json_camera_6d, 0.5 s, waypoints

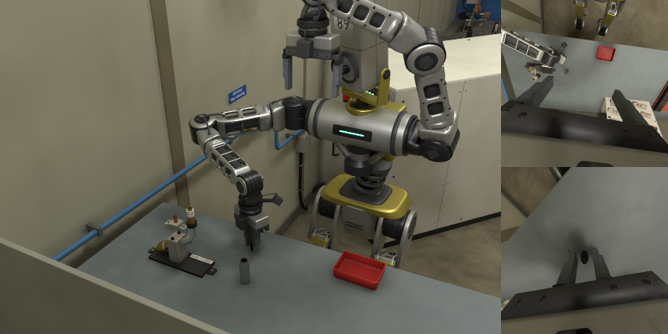R 6 230 1285, 4 89 46, 58 35 -73, 28. L 140 -183 998, 4 89 46, 82 24 -52, 110. Base. Camera 821, -4 -89 -46
{"right": {"position": [0.006, 0.230, 1.285], "rotation": [0.814, -0.295, 0.500, 0.579, 0.355, -0.734], "gripper": 0.028}, "left": {"position": [0.140, -0.183, 0.998], "rotation": [0.569, -0.398, 0.719, 0.821, 0.236, -0.519], "gripper": 0.110}, "base": [0.000, 0.000, 0.000]}

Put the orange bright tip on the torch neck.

{"right": {"position": [-0.007, 0.167, 1.260], "rotation": [0.873, -0.254, 0.416, 0.486, 0.385, -0.785], "gripper": 0.028}, "left": {"position": [0.140, -0.183, 0.999], "rotation": [0.569, -0.399, 0.719, 0.821, 0.236, -0.519], "gripper": 0.110}, "base": [-0.001, 0.000, 0.000]}
